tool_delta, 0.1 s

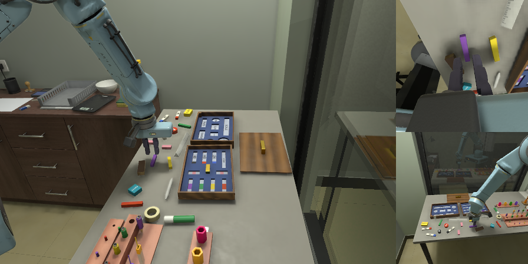R -174 441 670, 1 100 0, 100 -1 -6, 17. Camera 486, -3 50 87, 100 6 0

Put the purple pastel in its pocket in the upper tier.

R501500519500501501500
